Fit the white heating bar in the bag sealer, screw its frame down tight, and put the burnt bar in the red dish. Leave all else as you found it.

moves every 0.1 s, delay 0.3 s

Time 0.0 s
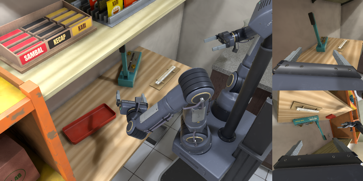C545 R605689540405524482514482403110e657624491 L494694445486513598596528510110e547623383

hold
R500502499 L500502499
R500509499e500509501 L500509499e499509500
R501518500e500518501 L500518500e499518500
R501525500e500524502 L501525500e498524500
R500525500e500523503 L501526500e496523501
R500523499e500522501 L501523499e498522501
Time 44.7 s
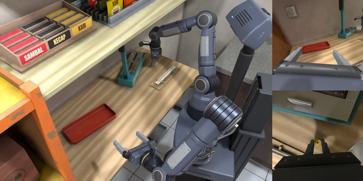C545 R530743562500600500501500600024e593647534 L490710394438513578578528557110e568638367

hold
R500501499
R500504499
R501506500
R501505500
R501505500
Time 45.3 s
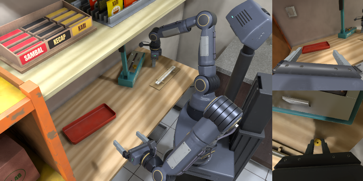C545 R530744562500600500502500600024e593647534 L490709394438513578578528557110e568638367

R501505500
R501499500
hold
hold
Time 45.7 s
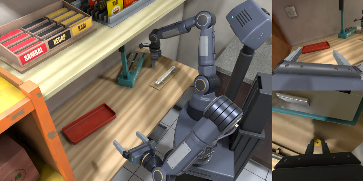C545 R530746562500600500502500600024e592648535 L490709394438513578578528557110e568638367

hold
hold
hold
R501499499500500500518
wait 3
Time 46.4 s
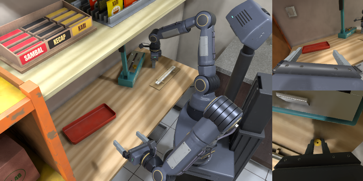C545 R530746562500600500502500600024e592648535 L490709394438513578578528557110e568638367

hold
hold
R501492500500501501500
R500483499500503501500
R497475497500512500500
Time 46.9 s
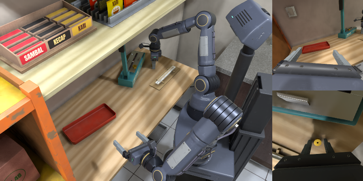C545 R530746562500600500502500600042e592648535 L490709394438513578578528557110e568638367

R495472494500521500500
R492467493500528500500
R490466491500532500500
R486469488500533500500
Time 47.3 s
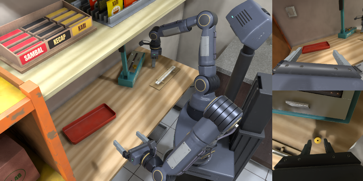C545 R530740561500600500509500600042e594646533 L490709394438513578578528557110e568638367

R483474485500533500500
R478480482499533500500
R475485480499533500500
R472488477500534500500
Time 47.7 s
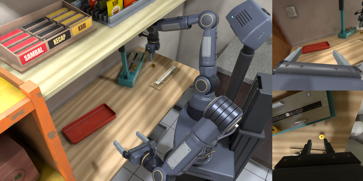C545 R525727558500600500551500586042e594644529 L490709394438513578578528557110e568638367

R471490476500535500500
R471492476500534500500
R472494477500533501500
R476498480500528501500
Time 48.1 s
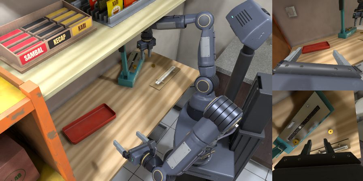C545 R515720549500600500585500553042e589645529 L490710394438513578578528557110e568638367

R481501484500523500500
R486503488500517500500
R491503492500511501500
hold
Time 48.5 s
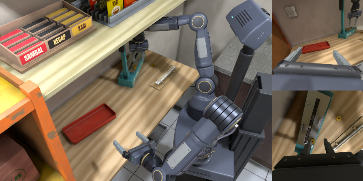C545 R503718540500600500599500510042e580646529 L490710394438513578578527557110e568638367

hold
R501499500500500500500
hold
hold
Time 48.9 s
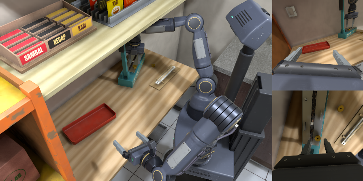C545 R499719536500600500600500492042e576647528 L490710394438513578578527557110e568638367

hold
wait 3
R501506500500500500494
R501513500
R501517501
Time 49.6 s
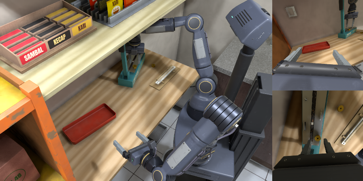C545 R499719536500600500600500492042e576647528 L490710394438513578578527557110e568638367

R501517501e498504506
R501514500
R501509500
hold
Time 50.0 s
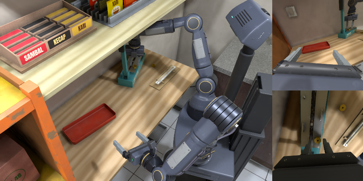C545 R499725537500600500600500492036e575648528 L490710394438513578578527557110e568638367

hold
R501499499
R501499499500500500479
hold
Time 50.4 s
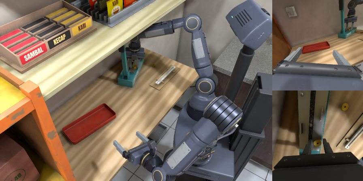C545 R499728537500600500600500492036e574649530 L490710394438513578578528557110e568638367

hold
hold
hold
hold
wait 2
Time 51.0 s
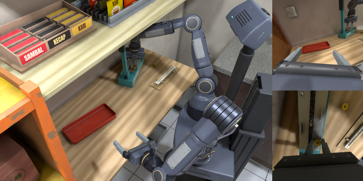C545 R499728536500600500600500492024e574649530 L490710394438513578578527557110e568638367

R501500500500496500500
R501500500500489500500
R501500500500480500500
R501500500500471500500
R501500500500459500500
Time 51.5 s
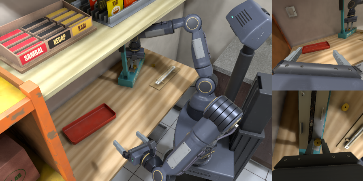C545 R499728536500600500600500496024e574649530 L490709394438513578578527557110e568638367

R501500500500449500500
R501500500500444500500
R501500500500442500500
R501500500500444500500e502506510
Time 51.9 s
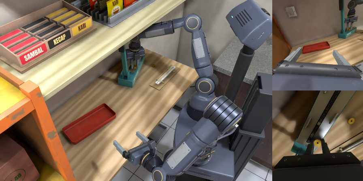C545 R499728536500600500591500542024e574649531 L490710394438513578578527557110e568638367

R501500500500444500500
R501500500500443500500
R501500500500444500500
R501500500500443500500
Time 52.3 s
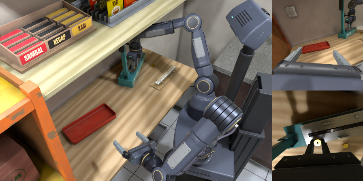C545 R499728536500600500531500595024e575651534 L490710394438513578578527557110e568638367

R501500500500443500500
R501500500500443500500e501508511
R501500500500443500500
R501500500500443500500
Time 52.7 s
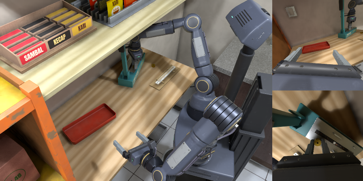C545 R499728536500600500453500588024e576653538 L490710394438513578578527557110e568638367

R501500500500444500500
R501500500500442500500
R501500500500444500500e500510511
R501500500500443500500
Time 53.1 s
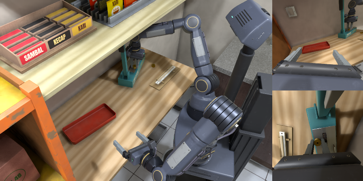C545 R499728536500600500403500526024e576656541 L490710394438513578578528557110e568638367

R501500500500447500500
R501500500500466500500
R501500500500486500500
hold
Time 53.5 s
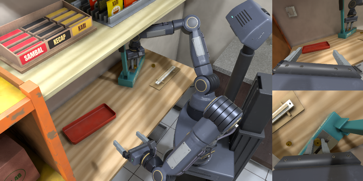C545 R499728536500600500415500448024e576660546 L490710394438513578578527557110e568638367

hold
R501500500500504500512
R501500500500511500500
R501500500500527500500
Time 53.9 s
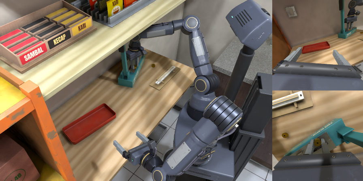C545 R499728536500600500427500431024e576661547 L490710394438513578578528557110e568638367

R501500500500544500500e500495494
R501500500500553500500
R501499500500554500500
R501498500500555500500
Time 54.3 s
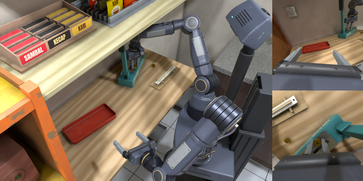C545 R499728537500600500412500453033e576660546 L490710394438513578578528557110e568638367

R500498500500555500500
R501499500500554500500
R501500500500554500500e499495494
R501499499500553500500
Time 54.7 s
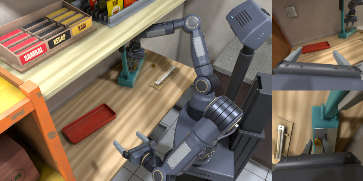C545 R499728537500600500404500529036e576657542 L490709394438513578578528557110e568639367

R501499499500554500500
R501499499500555500500
R501500500500555500500
R501499500500555500500
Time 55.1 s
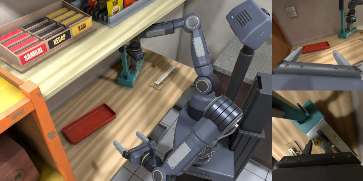C545 R499728537500600500451500587036e576654539 L490709394438513578578528557110e568638367

R501499500500555500500
R501499500500554500500e499497495
R501500500500555500500
R501500500500555500500
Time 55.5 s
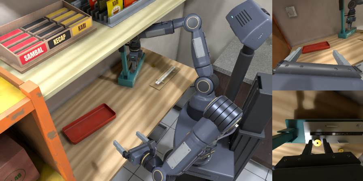C545 R499728537500600500528500596036e575652535 L490710394438513578578527557110e568638367

R501499499500554500485
R501499500500555500500
R501499500500548500500
R501499500500511501500
